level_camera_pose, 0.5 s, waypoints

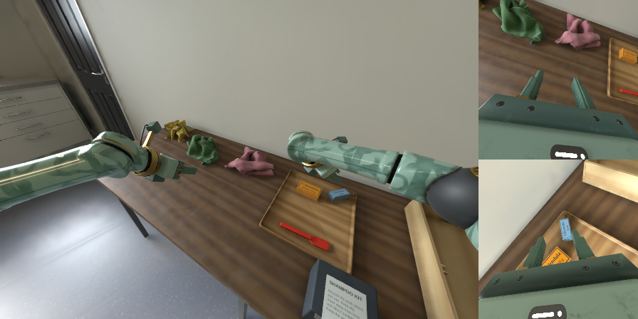R 325 377 422, 72 67 19, 25 1 -97, 52. L -170 318 385, 35 68 65, 88 0 -47, 56. Base. Head 8 37. Camera 506, 0 60 80, 100 0 0
R581594355572567519525501403052 L457580346535568565588500453056 B500500500 E500500

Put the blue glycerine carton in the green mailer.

R598621357571567520525501403052 L458580346
